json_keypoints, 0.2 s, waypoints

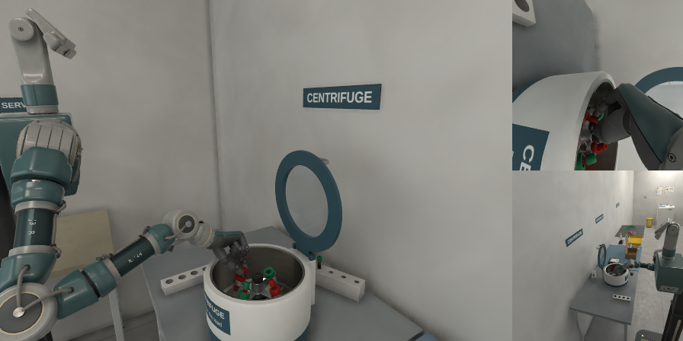R 453 -332 148, 36 -49 -79, 83 56 4, 4, tips 15 33 124, 16 58 126, 7 45 63, -10 43 56, -22 42 51. Base. Camera 132 -966 605, 49 83 -25, 86 -51 -3
{"arm": {"points": [409.9, -273.7, 243.1, 443.6, -338.7, 147.3, 463.2, -325.6, 148.2], "thumb": [14.7, 33.0, 124.1], "index": [15.7, 58.2, 125.8], "middle": [6.6, 45.2, 62.7], "ring": [-10.0, 43.2, 56.0], "little": [-22.0, 41.9, 50.5]}, "base": [0.0, 0.0, 0.000]}

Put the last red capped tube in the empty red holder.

{"arm": {"points": [409.7, -273.4, 243.6, 444.9, -337.5, 147.9, 461.5, -326.4, 148.6], "thumb": [16.2, 40.5, 122.1], "index": [17.2, 50.2, 123.4], "middle": [6.6, 44.6, 63.0], "ring": [-10.2, 42.6, 55.8], "little": [-21.6, 42.0, 50.5]}, "base": [0.0, -0.1, 0.000]}
